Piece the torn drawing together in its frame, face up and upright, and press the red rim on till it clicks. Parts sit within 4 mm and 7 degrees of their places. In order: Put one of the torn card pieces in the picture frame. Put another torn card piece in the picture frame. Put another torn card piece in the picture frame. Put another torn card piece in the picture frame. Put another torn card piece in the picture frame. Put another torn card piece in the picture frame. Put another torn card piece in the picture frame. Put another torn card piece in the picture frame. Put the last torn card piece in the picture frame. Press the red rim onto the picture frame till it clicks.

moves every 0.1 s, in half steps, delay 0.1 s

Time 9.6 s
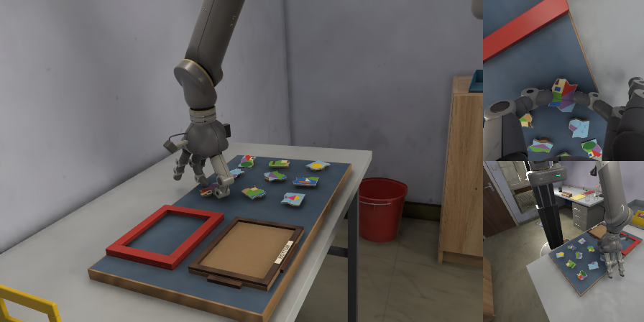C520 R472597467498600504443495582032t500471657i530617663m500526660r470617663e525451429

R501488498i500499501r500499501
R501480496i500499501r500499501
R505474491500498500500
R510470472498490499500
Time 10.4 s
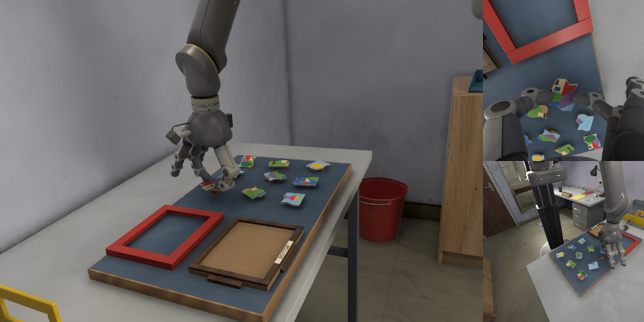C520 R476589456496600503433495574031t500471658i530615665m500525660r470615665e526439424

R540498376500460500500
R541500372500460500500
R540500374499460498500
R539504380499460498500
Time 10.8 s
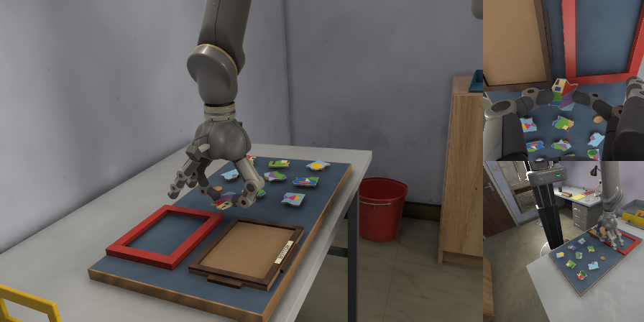C520 R484589430495600503414495551031t500472658i530615665m500526660r470615665e526430412

R535510392500464500500
R527514412500472500500
R520516437499480498500
R512518466499490498500
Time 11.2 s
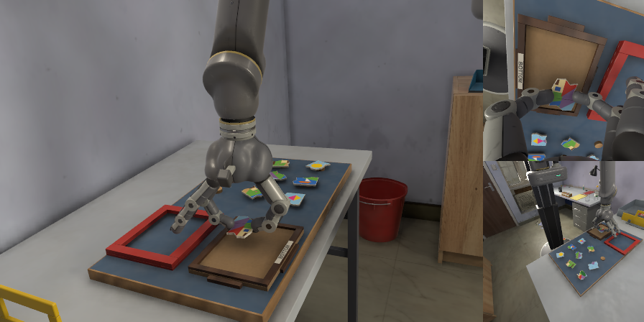C520 R492591406495600502404495526031t500472658i530615665m500526660r470615665e526428400

R504516487498496499500
R501512496
R501508498
R500504500
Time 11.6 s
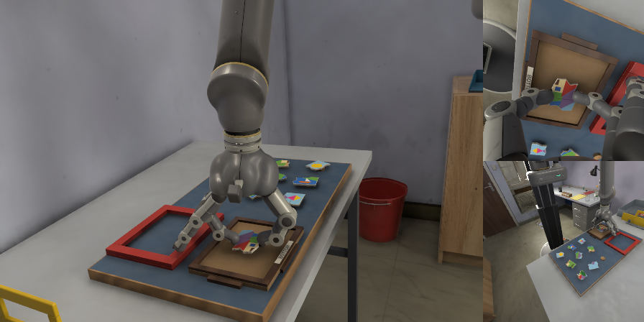C520 R494594401496600501402496520031t500472658i530615665m500526660r470615665e525430397

hold
hold
R501502502494502507500
R501504504490502512500
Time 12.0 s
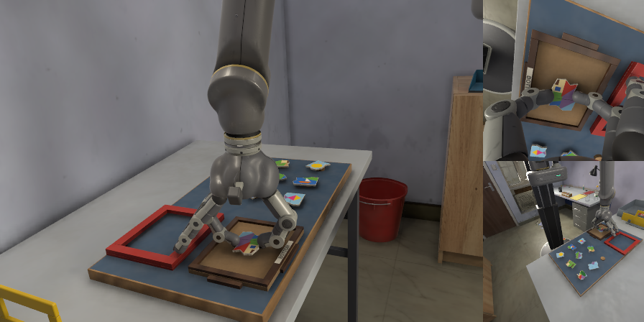C520 R494595401495600500402496521031t500472658i530615665m500526660r470615665e525431398

R501506504491502508500
R502508501m500498499
R501506498i500501499r500501499
hold
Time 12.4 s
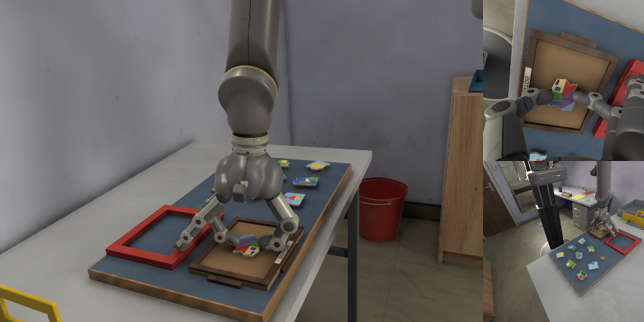C520 R494596401491599495403492523031t500472658i530615665m500526660r470616664e525432407

R500502500
hold
Rt500501500m500499500
Rt500500501
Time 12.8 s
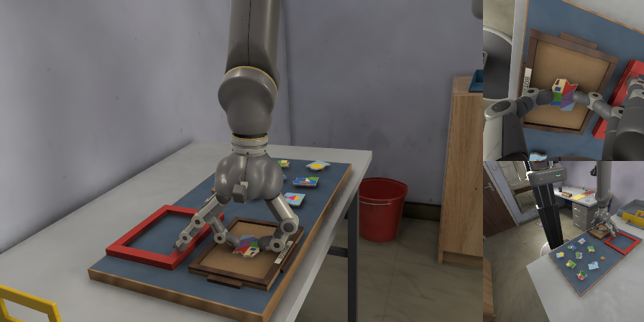C520 R494596401491599495403492523031t500472657i530616664m500526660r470616664e525432407

Rt500499500m500501500
Rt500497500m500502500
Rt500496500m500503500
hold
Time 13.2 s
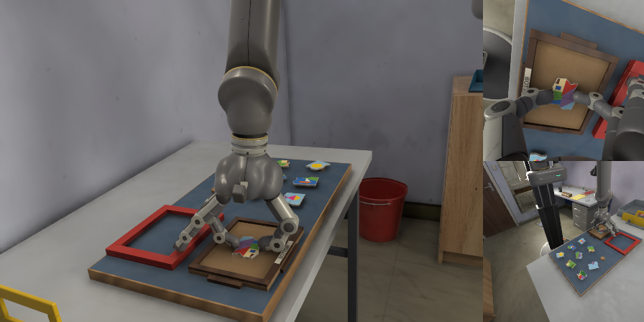C520 R494596401491599495403492523033t500471657i530616664m500527661r470616664e525432407

hold
hold
Rt500498501
hold
Rt500497501
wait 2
R502496501
R502490501
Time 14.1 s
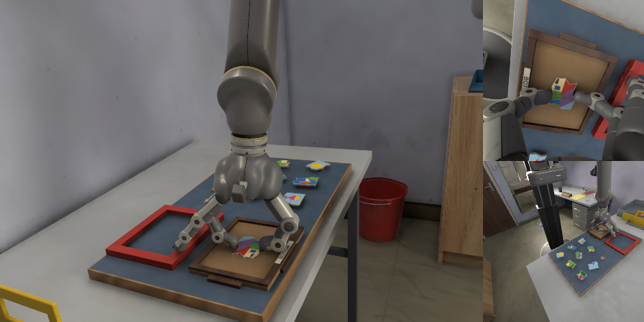C520 R494596401491599495403492522037t500469657i530616664m500529661r470616664e525432407

R501480502500502500500
R500472508500506500500t500501500i500504497r500504497
R501470525499520502500i500506495r500506495
R502474544498538501500i500507495m500500499r500507495
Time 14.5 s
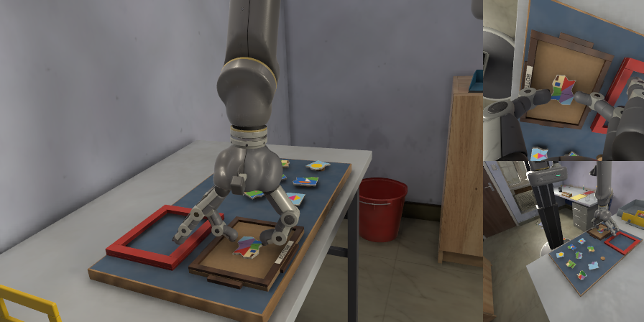C520 R494592402491599496403492524039t500467658i530617663m500529661r470617663e526428407

R500482571497558503500t500501500i500505496r500505496
R501490590496576505500
R502494602496586507500i500501499r500501499
R502498609496592507500
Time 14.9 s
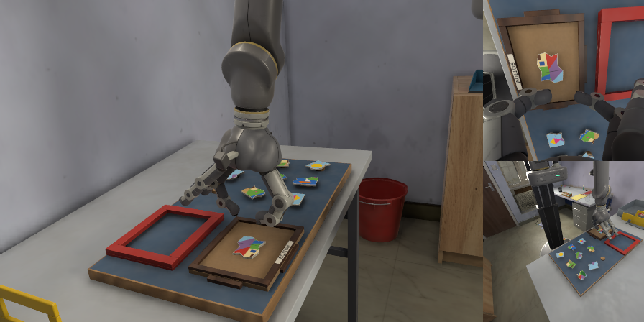C520 R494588416487599498422491562037t500468658i530624657m500529660r470624657e529424416

R503500611498594506500
R502502609500592506500
R501500606502592507500
R500500608504592507500
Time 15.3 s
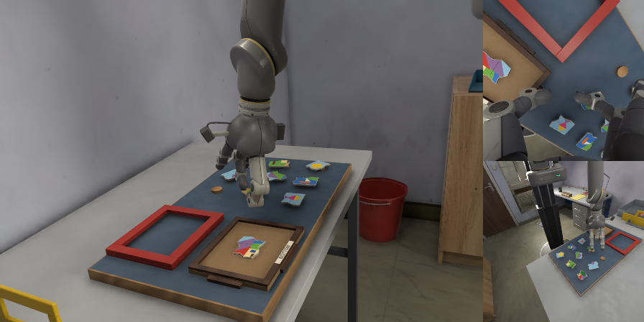C520 R494588441484598507483490598037t500468658i530624657m500529660r470624657e531425425

R501500606507590506500
R502502602505588506500
R496500599507586504500
R495498596508582502500
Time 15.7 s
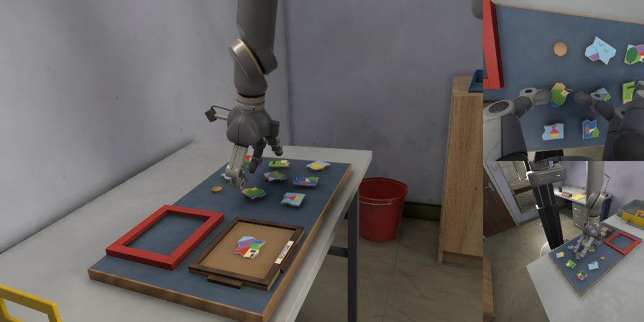C520 R495588465489597519551489585037t500468658i530624657m500529660r470624657e527431418

R494496594510580503500
R496498599510582501500
R498504601508584500500
R496508599506584500500
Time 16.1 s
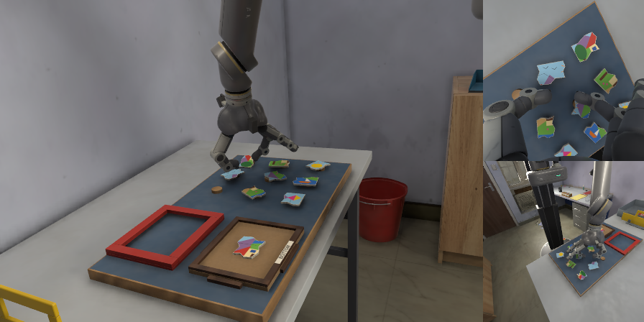C520 R494588486503596527592487537037t500468658i530624657m500529660r470624657e520453402

R497514589507574498500
R501518569507556498500
R502518544504538499500
R500512523502520501500
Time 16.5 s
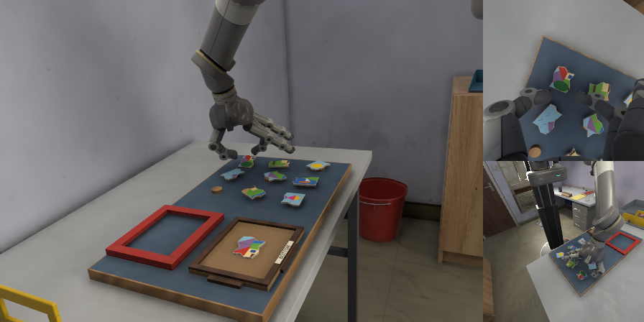C520 R494590505520595526597485482037t500468658i530624657m500529660r470624657e521475413

R500508508
hold
hold
hold
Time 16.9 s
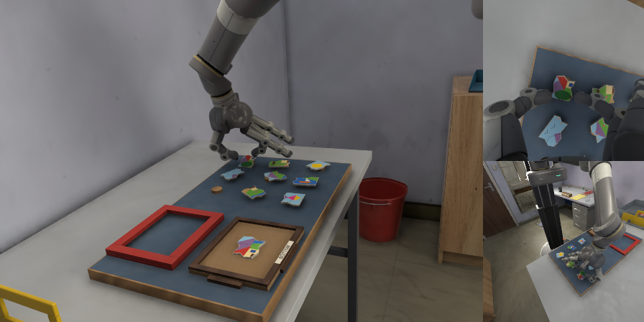C520 R494592508522594524595485473037t500468658i530624657m500529660r470624657e523479417

R499504502
R501510502
R503514503500502500500
R503514505
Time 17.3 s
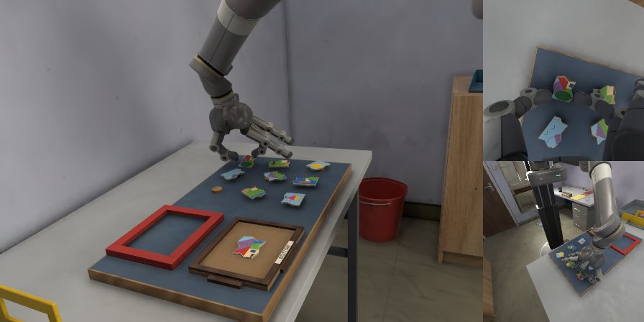C520 R494593509522594525595485474037t500468658i530624657m500529660r470624657e523480417

R503512505
R501510502t500504500m500497500
R500506500t500502500i500498502m500498500r500498502
R500504500t500503500i500501500m500498500r500501500
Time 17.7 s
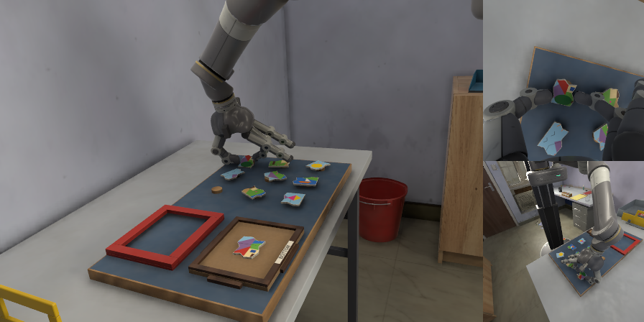C520 R494596509522594524595485473036t500469658i530624657m500528660r470624657e523482419

Rt500501500i500498501m500498500r500498501
Rt500502500i500501499m500497500r500500499
Rt500500499i500500499m500499500r500500499
Rt500501499i500501499m500498499r500502498
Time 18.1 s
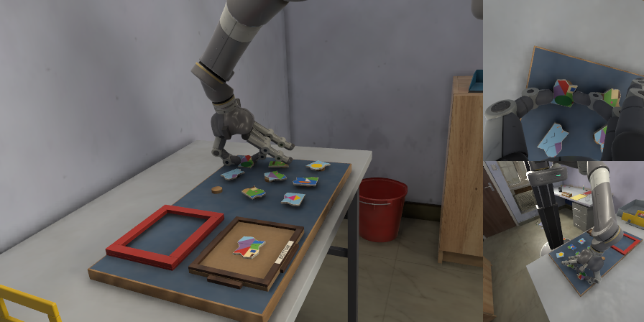C520 R494597510522594524595485473031t500471658i530621660m500526660r470620661e524482419

Rt500499500i500503497m500499500r500505495
Rt500501500i500503497m500498500r500504497
Ri500502498r500502498
Ri500505495r500505495
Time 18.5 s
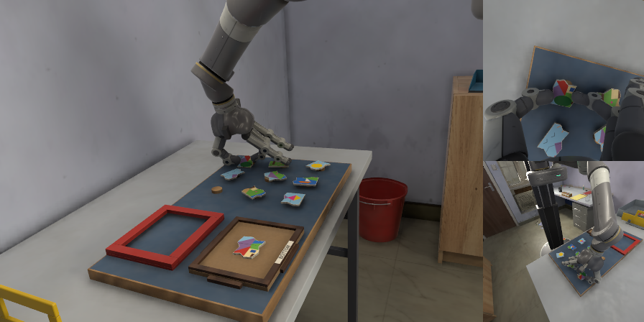C520 R494597509522595524595485473029t500471658i530619662m500524660r470619662e524482419

Ri500504497r500502498
Rt500502500i500503497m500498500r500498502
Ri500501499r500494505
R500498500i500499501m500498499
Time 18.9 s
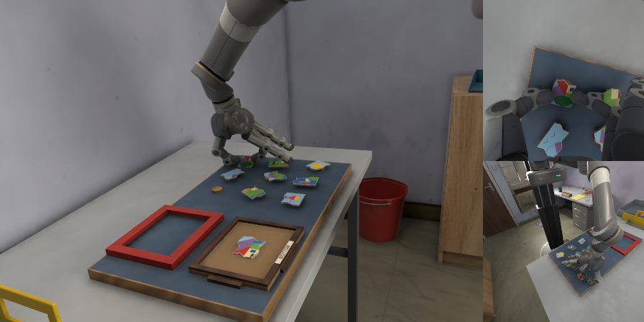C520 R494597509522595524595485473029t500472658i530621661m500524660r470622659e524482419

R502494501i500495503r500497502
R500488500i500497502r500498501
R499480496i500498501
R501474490i500499501r500499501
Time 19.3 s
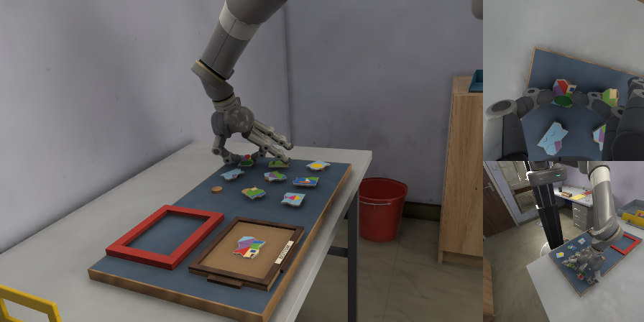C520 R494595510522595524595485473028t500472658i530616663m500524660r470616664e523481419

R500472473498500501500
R497472451497498503500
R495480424495498503500
R495488401493500502500
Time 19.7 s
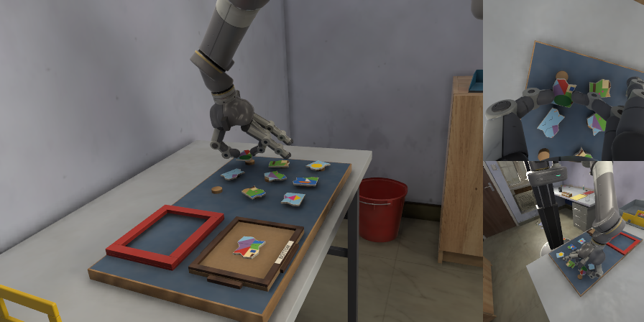C520 R494590503520595523596486474028t500472658i530616664m500524660r470616664e521474412

R493496386493500504500e496470412
R493498379493498504500e501468411
R494500376493498504500
R494500377491500504500
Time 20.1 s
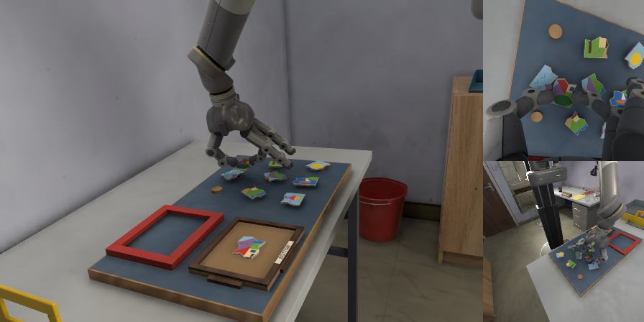C520 R493588479516597519596489475028t500472658i530616664m500524660r470615665e520466394

R494500377491500504500
R493500379491498504500
R494500377491498504500
R494500377493500504500e522478429
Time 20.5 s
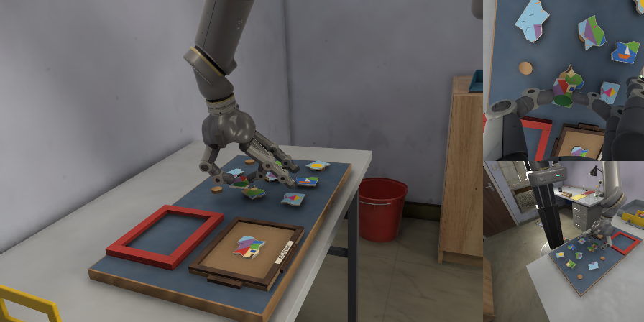C520 R491588452513598513597491477028t500472658i530616664m500524660r470615665e523458377

R494500377493500504500e527480429
R494500377490498505500e530478434
R493500379490498505500
R495500380491498504500
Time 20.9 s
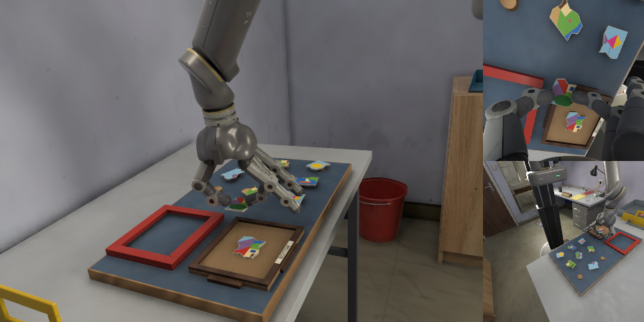C520 R490588424508599507597493478028t500472658i530616664m500524660r470615665e529453361

R494504384491498504500
R495510394493500504500
R497514418495500503500
R497516439495498503500
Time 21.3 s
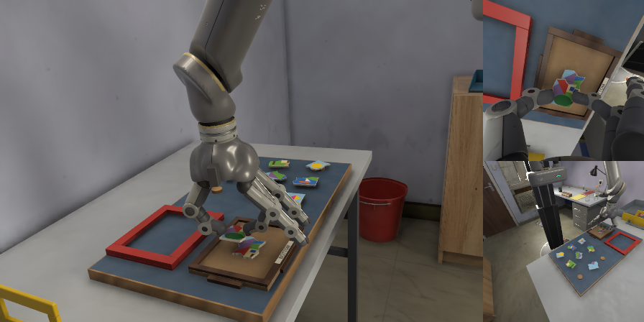C520 R489589399505600502598495479028t500472658i530616664m500524660r470615665e536450349

R497518466
R499516487
R499512498
R500506500
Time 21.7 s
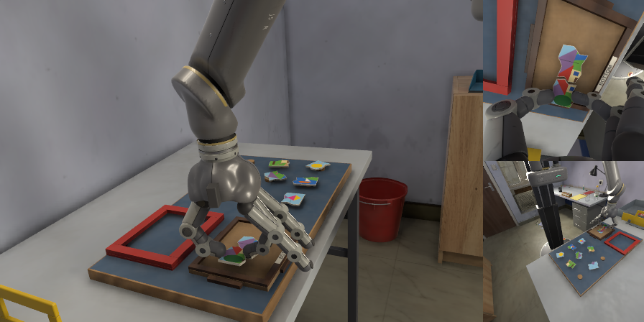C520 R488593390504600500598496480028t500472658i530616664m500524660r470615665e538452346

R500504500
hold
hold
hold
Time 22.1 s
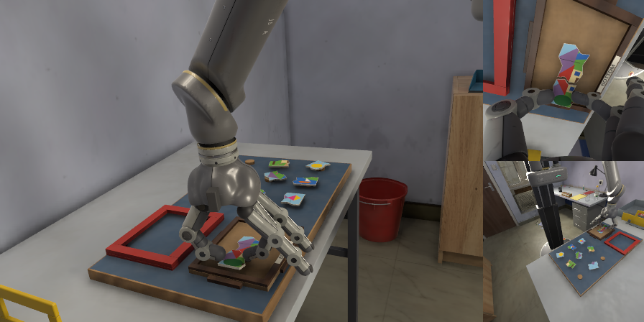C520 R488594390504600500598496480028t500472658i530616664m500524660r470615665e537453346

R502502499511498497500
R503504497520496495500
R502508494516498496500
R499508498
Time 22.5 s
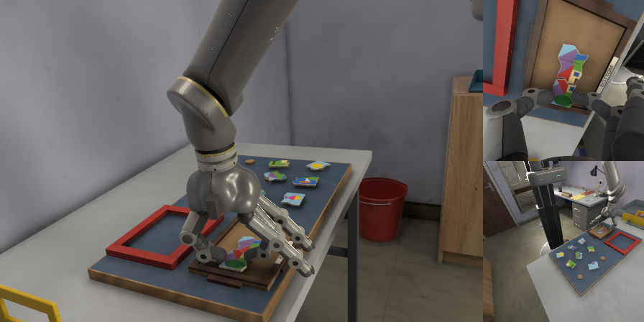C520 R489595389506599508598496482028t500472658i530616664m500524660r470615665e540456342

R499506504r500501499
Ri500501499
hold
hold
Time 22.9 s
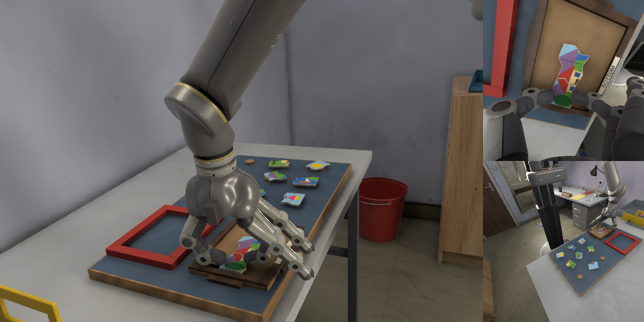C520 R488596390506599510598495481028t500472658i530616664m500524660r470616664e541458341

R502500501
R504500501
hold
hold
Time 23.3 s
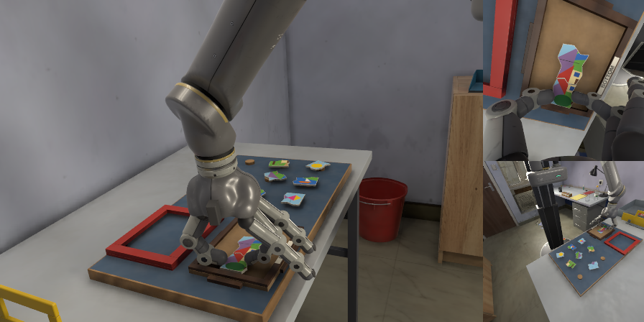C520 R489596390506599510598495481028t500472658i530616663m500524660r470616664e541458341

hold
hold
R501502502
hold
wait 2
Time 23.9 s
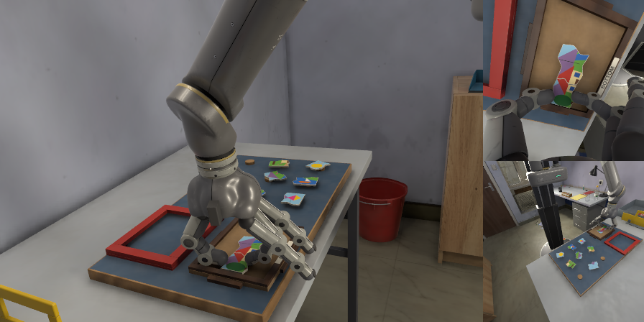C520 R489596390506599510598495481028t500472658i530616663m500524660r470616664e541458341

Rt500501500m500499500
Rt500501500m500499500
Rt500498500m500502500
Rt500497500m500503500
hold
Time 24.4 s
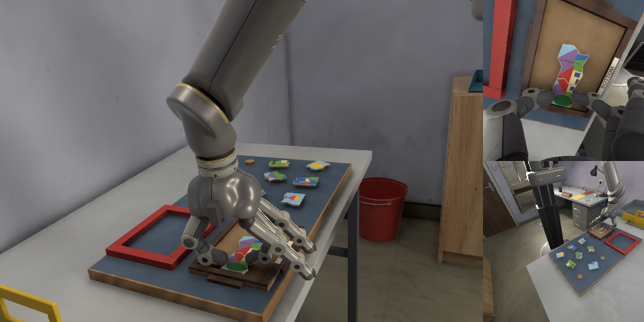C520 R489596390506599510598495481029t500472658i530616663m500525660r470616664e541458341

Ri500504497m500503500r500504497
Ri500506496r500506495
Ri500506495r500506495
Ri500504497r500505496
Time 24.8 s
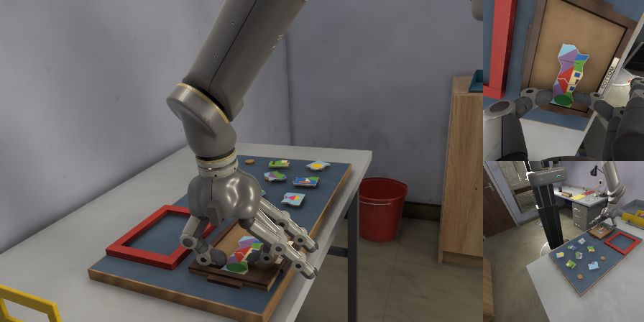C520 R489596390506599510598495481035t500470658i530621660m500528660r470620660e541458341

Ri500503498
hold
hold
R500494500i500501499
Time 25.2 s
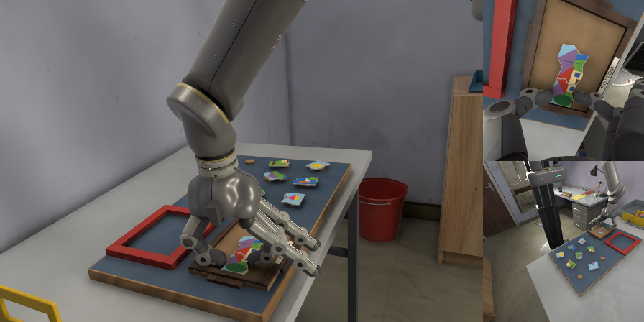C520 R489596390506599510598495481035t500469658i530623658m500528660r470624657e541458341

R500488500i500502498
R501480502500496500500
R502474507500492500500t500497500m500504500
R505472518500480500500i500503497e501470502
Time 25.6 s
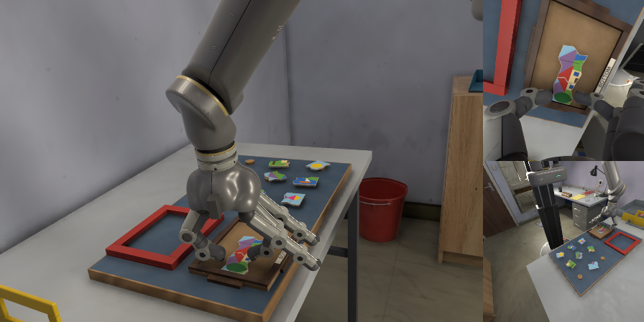C520 R489593390506599510598496483036t500469658i530623659m500528660r470624657e541456340

R510474532498462499500t500497500e490458520
R515484550498444499500e469438558
R518490561498432499500
R518494566498426499500
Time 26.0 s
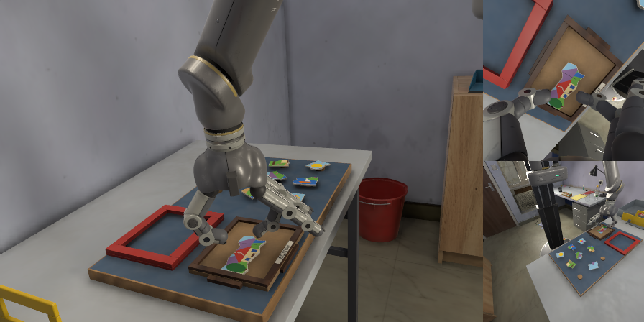C520 R491588399503599510598496517042t500467658i530623659m500532660r470624657e538446346

R518498566498424499500
R518500566498424499500
R518498568499424498500
R518498568499422498500
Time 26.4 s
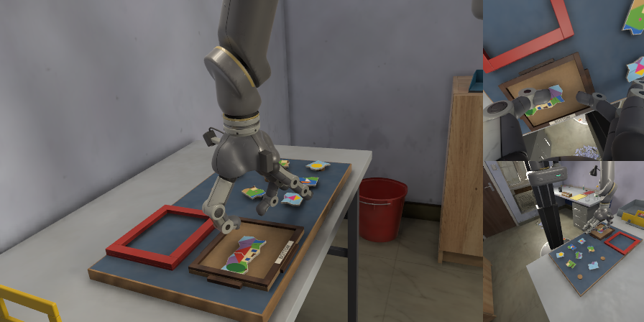C520 R495588413497600509573496568042t500466658i530623659m500532660r470624657e530435367

R520500566499420498500
R519500570499420498500
R520500575499416498500
R521500579499410498500
